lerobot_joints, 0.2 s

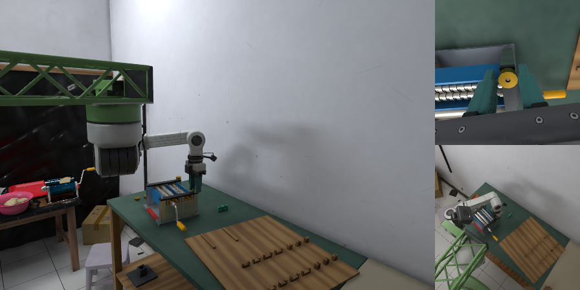R joints -70 82 85 107 -83 -96 152, 739 116 133, 0 0 -100, -14 -99 0, 33. Torso joints 353. Base. Camera -3 -701 569, 72 67 -21, 69 -73 4
{"j1.pos": -70.1, "j2.pos": 81.7, "j3.pos": 85.5, "j4.pos": 107.1, "j5.pos": -83.4, "j6.pos": -96.4, "j7.pos": 151.8, "grip.pos": 35, "t1.pos": 353.1, "forward.pos": 0.0, "left.pos": 0.0, "turn_left.pos": 0.0}

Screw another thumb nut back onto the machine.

{"j1.pos": -70.1, "j2.pos": 81.9, "j3.pos": 85.2, "j4.pos": 107.1, "j5.pos": -83.8, "j6.pos": -96.7, "j7.pos": 151.9, "grip.pos": 41, "t1.pos": 353.2, "forward.pos": 0.0, "left.pos": -0.1, "turn_left.pos": 0.0}
